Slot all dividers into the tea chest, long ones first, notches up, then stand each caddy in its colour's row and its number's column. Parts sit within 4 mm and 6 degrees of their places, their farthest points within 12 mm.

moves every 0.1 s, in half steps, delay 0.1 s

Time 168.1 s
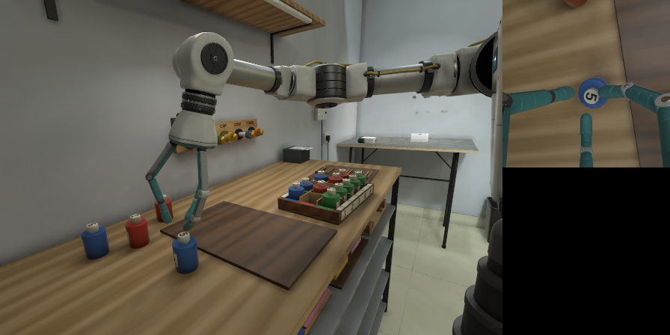C514 R466549356476597496595524518034t500477699i520512700m480512699e552487416

hold
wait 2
R504498502
hold
hold
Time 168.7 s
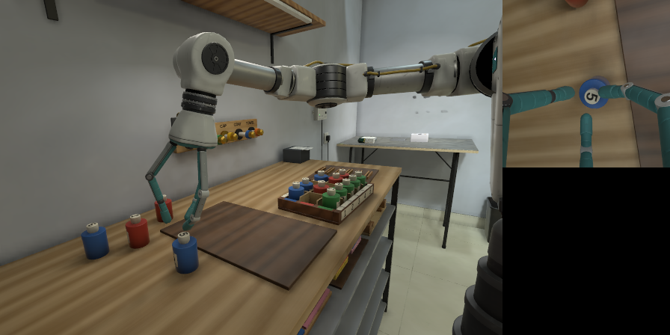C514 R466549356476597496595525518034t500477699i520512700m480512699e552487416

hold
hold
R502514498
R504532496
R504546496
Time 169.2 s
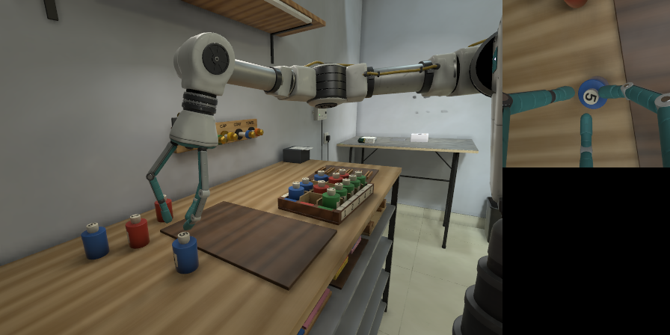C514 R466549356476597496595525518034t500477699i520512700m480512699e552488416

R504548498
R502536498
R502522498
R502510498
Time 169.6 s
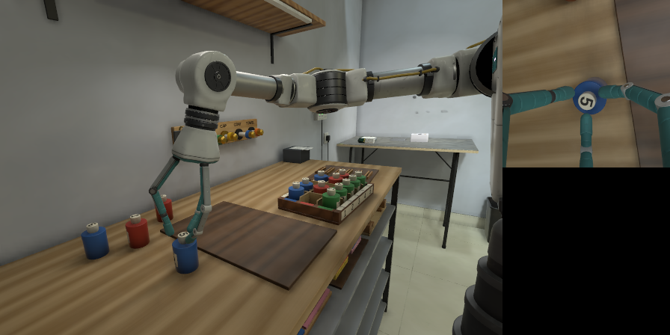C514 R467557356476597496595525518034t500477699i520512700m480512699e553491416

hold
Rt500502500i498498500m502499500
Rt500504501i496497500m503498501
Ri499500500
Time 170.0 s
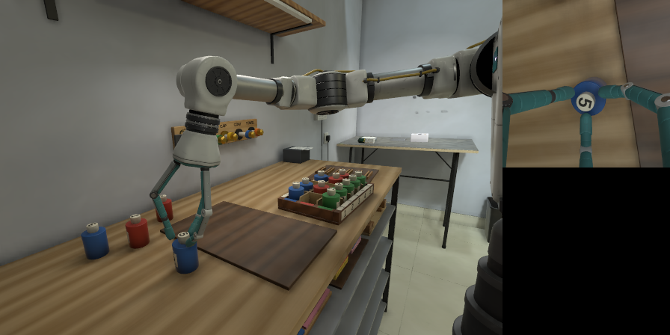C514 R467558356476597495595525518033t500477699i520512700m481511699e553492416

Rt500505500m504499500
Rt500506499m504499500
Rt500502500m504499501
hold
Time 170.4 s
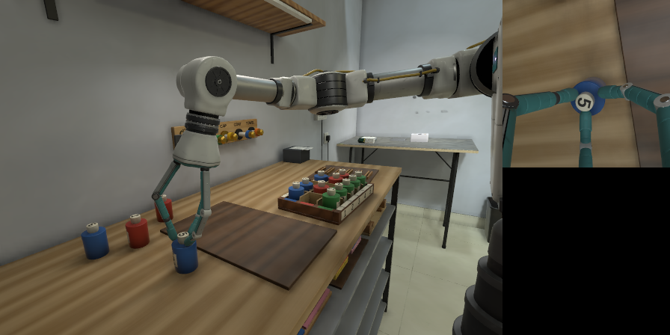C514 R467558356476597495595525518026t500483700i520512700m485508699e553492416

Rt500505498i495496498m503499499
Rt500511496i488492496m509496496
Rt500515494i482489493m515492493
Rt500514495i482488493m516491493
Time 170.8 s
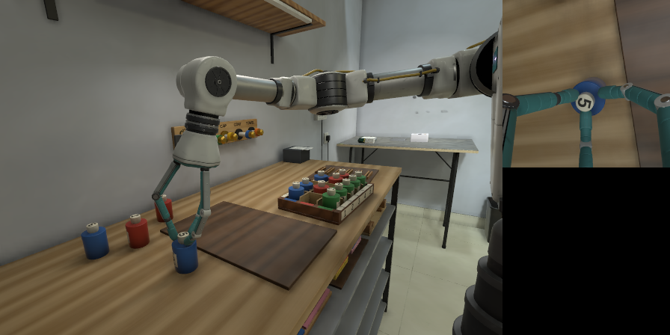C514 R467558356476597496595525518023t500484699i519512699m487507699e553492416

Ri481488493m515491494
R500498498t500513496i482488494
R500496498
R500494498
hold
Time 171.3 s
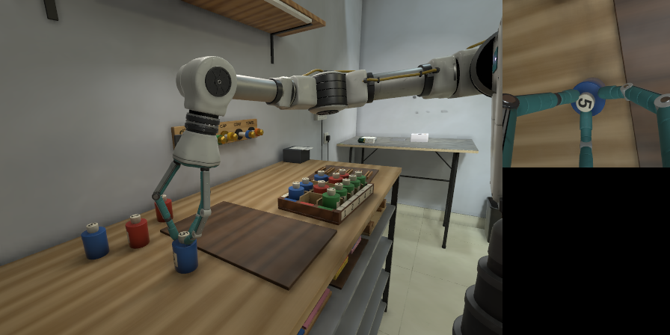C514 R467558356476597496595525518023t500485699i519512699m487507698e553492416

R502494498
R502494498i487493495
R502492498
R502484498
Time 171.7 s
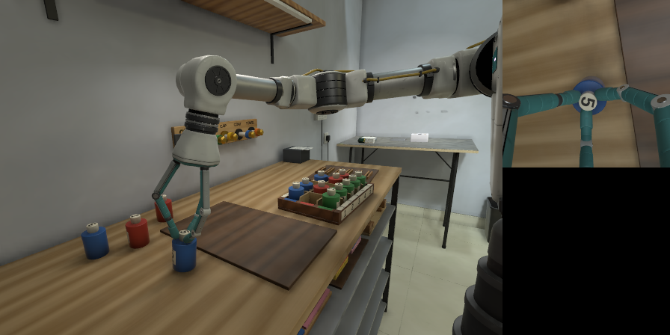C514 R467557356476597496595525518017t500487698i515509698m489507698e553492416

R502474498
R502460498
R502452498i487492495m513490494
R502460498
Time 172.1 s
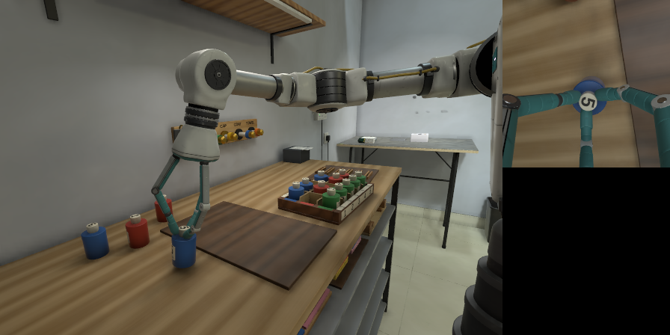C514 R467554356476597496595525518017t500487698i515509698m489507698e553490417

hold
hold
hold
hold
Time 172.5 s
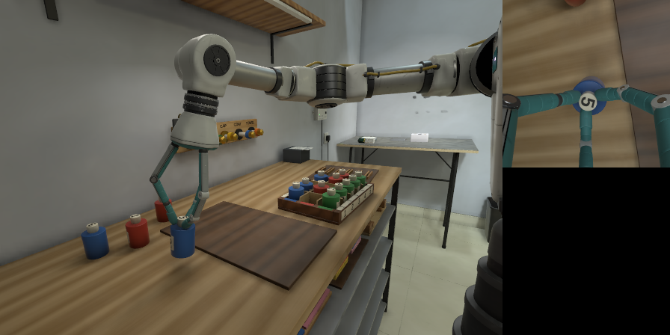C514 R467550356476597496595525518017t500487698i515509698m489506698e553488416

R502474498
R504452502
R513426513
R530418528m512489495
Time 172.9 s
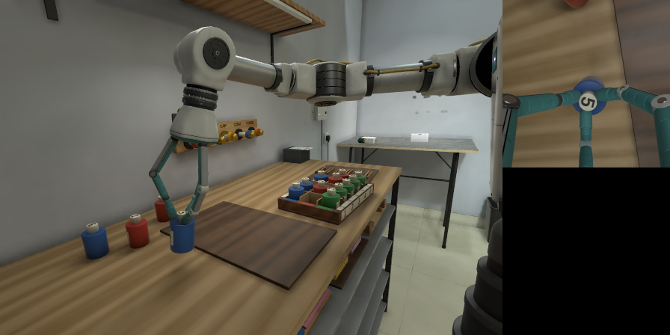C514 R467546356476597496595525518017t500487698i515509698m489506698e552486416

R554430554
R576450580500502498500
R593474598e553508617
R600486606502500496500
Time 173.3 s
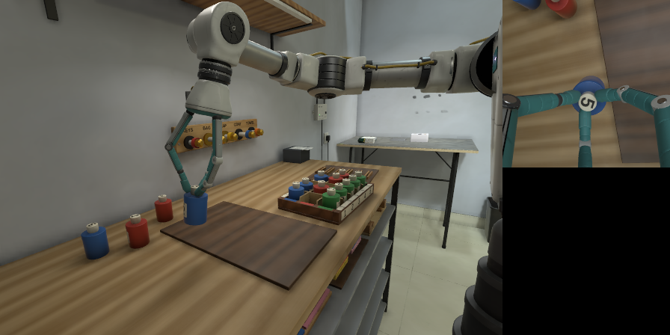C514 R475536365475597496595525517017t500487698i514510698m488505698e556481425

R606494607i489491496m514490494
R606498607502500494500
R606500605502500494500
R604500605502500494500
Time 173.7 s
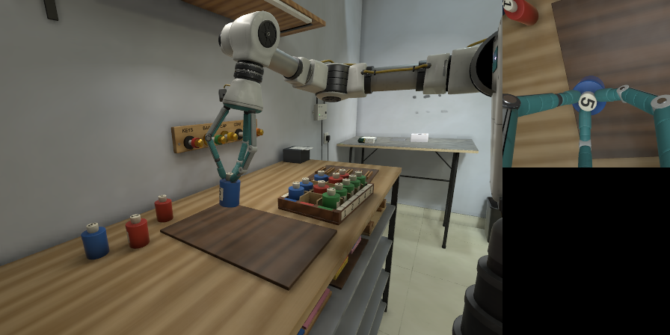C514 R491535382477597497596524518017t500486698i514509698m488505698e566483445

R602498604
R604498605502500494500
R602498604i489490495
R602500604504500494500
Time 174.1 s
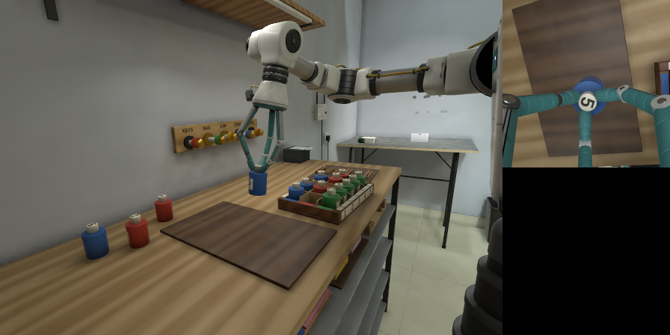C514 R507535398478598497596522518017t500486698i514509698m488505698e581485460

R602500604
R604498605504500494500
R602498604
R602498604502500496500
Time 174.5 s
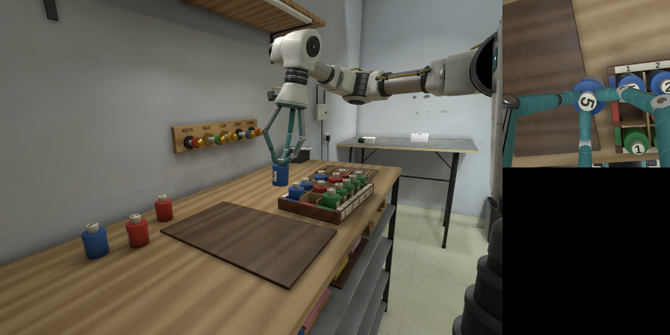C514 R523535415480598499596520518017t500486698i515509698m488505698e598486473

R602498604502500496500
R602498604504500494500
R602498602
R602498602
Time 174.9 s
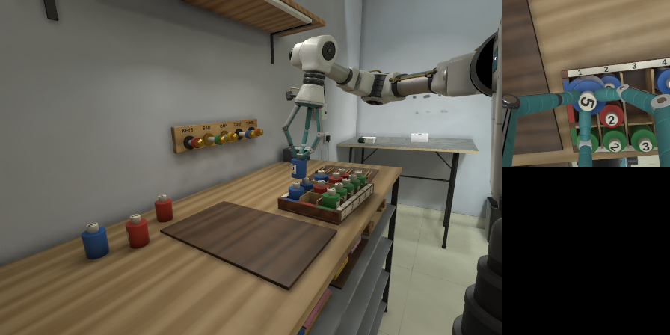C514 R539535432482598500597518518017t500486698i515509698m488505698e619487481

R602498604502500496500t499511497i490491496
R602498604502500496500
R600498602502500496500
R597498598504500496500
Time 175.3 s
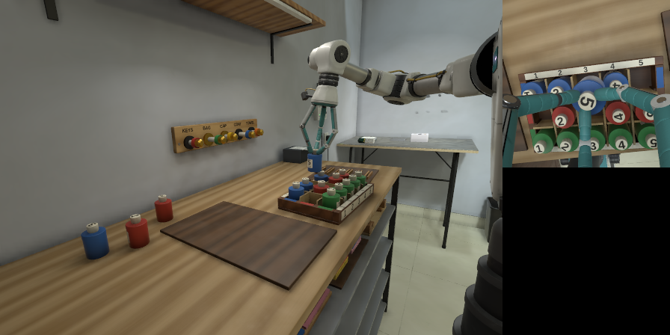C514 R555536449483599501597516519017t500486699i515508698m488505698e641488485

R584498583
R565498563
R541498537
R519498518500500498500
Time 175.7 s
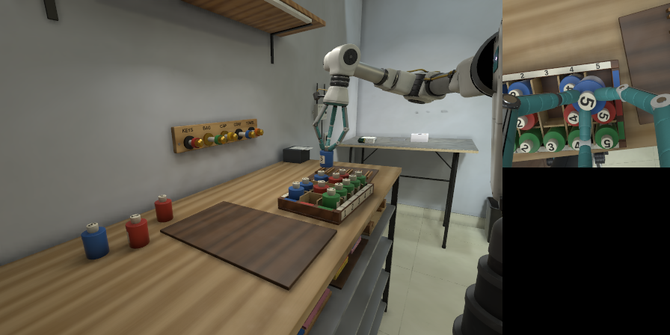C514 R568536462484599503597515519017t500486699i515508698m488505698e660488484

R506496504
Rt499512496i490492496
hold
hold
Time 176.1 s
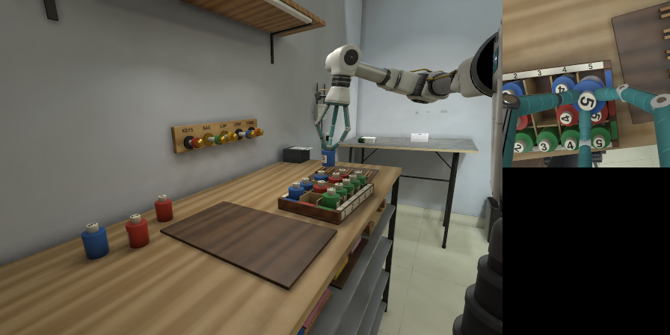C514 R570536464485599502597514519017t500486699i515508698m488505698e663488483

hold
hold
R498498496
hold
Rt499512496i491492496m514489493
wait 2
R500518498500500502500t499509497i496495498m507493496
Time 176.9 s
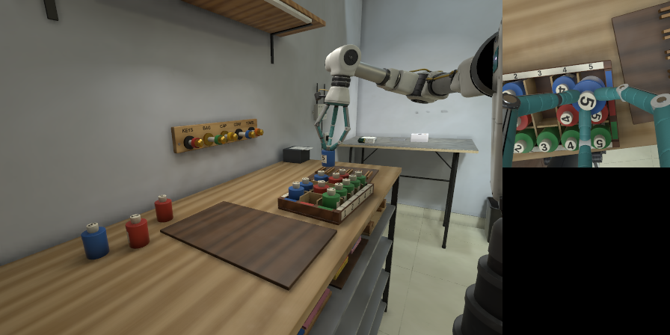C514 R569536464485599502597514519017t500486699i515508698m489505698e662488483

R500540498i495495498m507494497
R500564500498500502500t499507498i493494498m508497498
R500576498t499505499i490493497
R500578498t499504499i488492496m507501499
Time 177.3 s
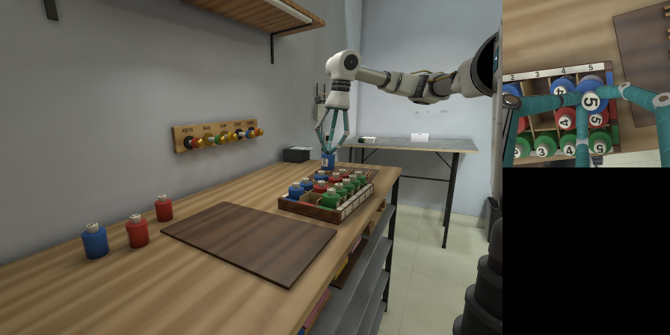C514 R569541464484599502597515519015t500489697i519509699m490500696e664490483

R500574496t499504499i487492495m508501498e518518495
R500558496t499504499i486492495m508502498
R500540498t500503499i489494496m506501498
R500520498t500501500i496498499m502500500
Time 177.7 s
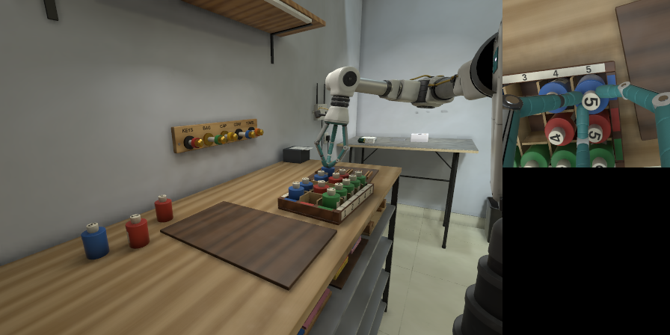C514 R569553464484599501597515519015t500489698i519509699m490501697e666493482

R500506498t500499500i501500500m499500500
Rt500498500i501500500
Rt500498500i501501500m498501500
Rt500497500i502501500m498502500
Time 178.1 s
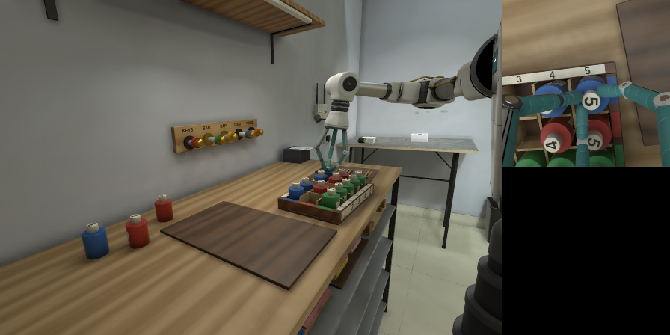C514 R569556464484599501597515519018t500488698i521509699m489501697e666494482

Rt500493500i504503500m494505500
Rt500492501i503503500m493507501
Rt500494501i500502500m494507502
R500494496t500496501i497500500m497505502
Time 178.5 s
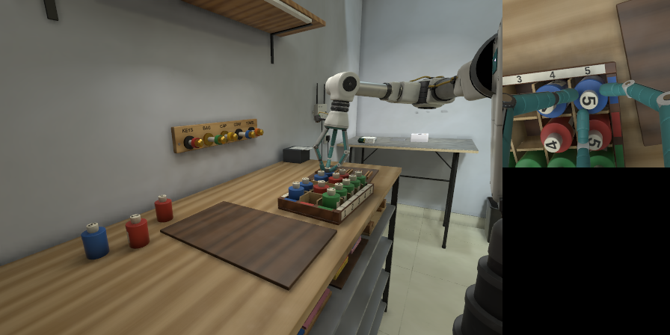C514 R569556464484599501597515519030t500481698i524512699m483506697e666494482

R500482496i496499500m499503501
R500464496
R500440498m499501500
R500424498
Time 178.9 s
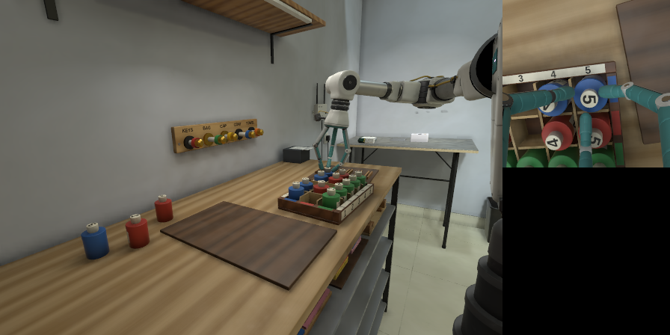C514 R569554464484599501597515519033t500477699i520512699m481511699e666493482

R500424498
R500434496
R500456496
hold
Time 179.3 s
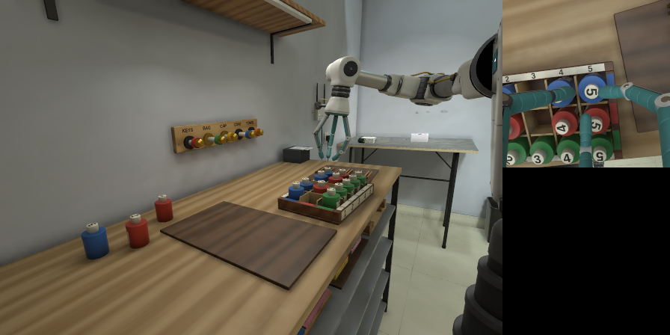C514 R569543464484599501597516519034t500477699i520512699m480511699e665490483

hold
hold
hold
hold
B497499507
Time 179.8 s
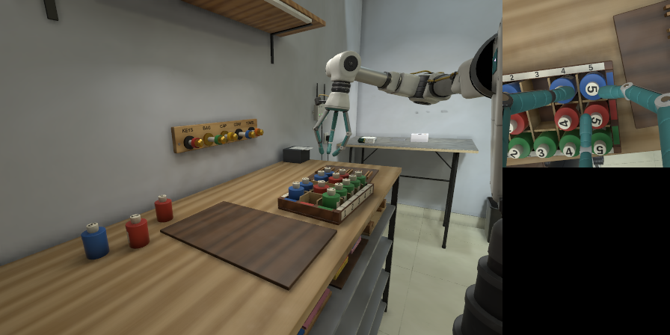C514 R569540464484599501597515519034t500477699i520512699m480511699e664489483

B491496518
B484493532
B478490545
B472488556
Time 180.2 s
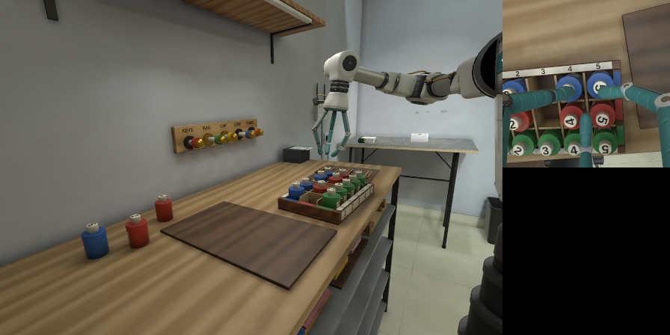C514 R567540460484599501596515523034t500477699i520512699m480511699e661489484

B468485566
B465484573
B463482578
R500498498 B461482580
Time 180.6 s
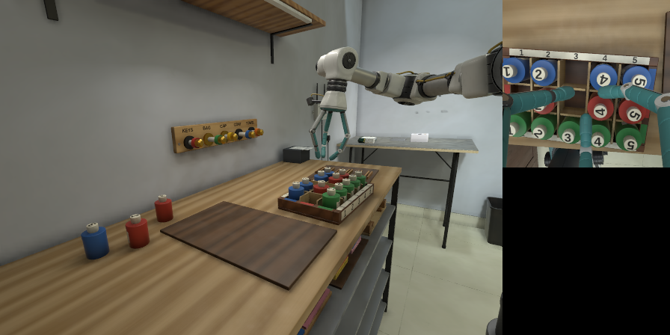C514 R560540445484599498590515540034t500477699i520512699m480511699e649489485

B461481580
B463482578
B465484573
B469486565
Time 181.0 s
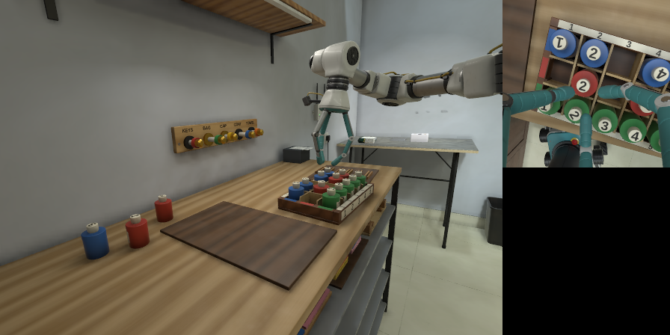C514 R555540425485599494579515559034t500477699i520512699m480511699e633489484

B473488555
B479490544
B484493532
B491496519
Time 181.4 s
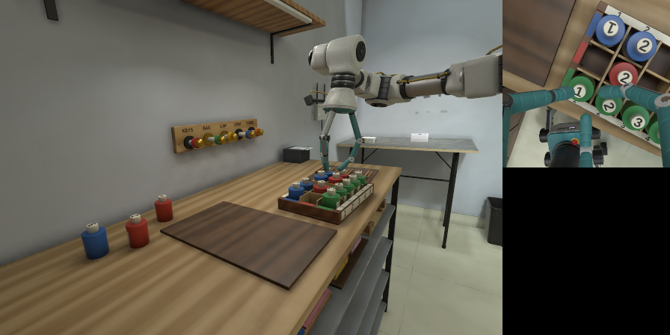C514 R555540410486599492568515571034t500477699i520512699m480511699e621489480

B498499509
B503501511
B507501524
B510501540
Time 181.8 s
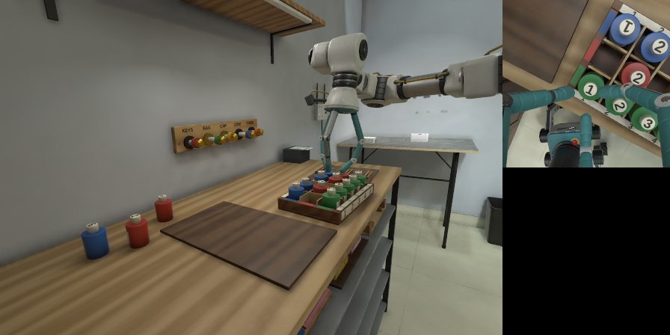C514 R554540406487599491565515574034t500477699i520512699m480511699e617489479

B513501552
B516502563
B518502571
B520502576
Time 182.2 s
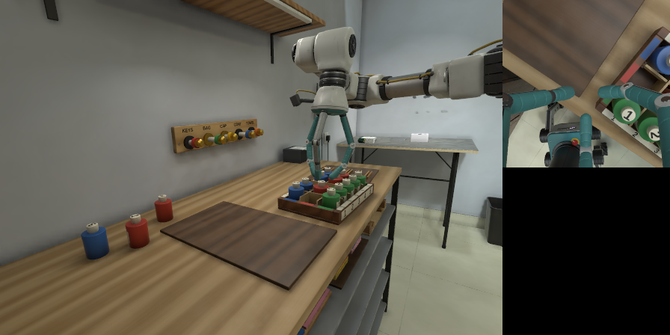C514 R541540389488599489554515583034t500477699i520512699m480511699e593489470

B520503579
B520503578
B519503574
B517502568
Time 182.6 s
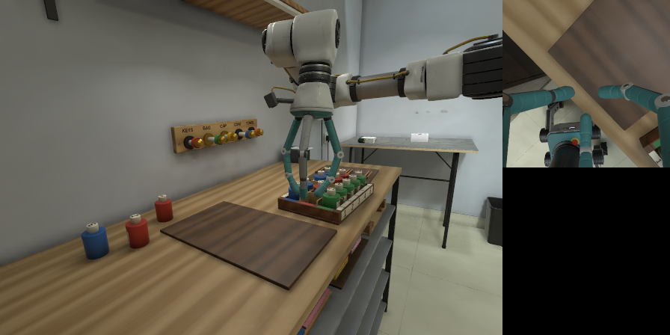C514 R526540358491599487535515592034t500477699i520512699m480511699e559489449

B515502559
B512501548
B509501534
B505500520
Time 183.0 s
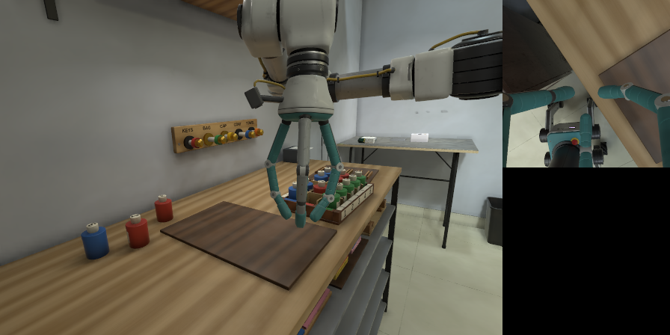C514 R519540333493599486518515597034t500477699i520512699m480511699e536489428

hold
hold
hold
hold
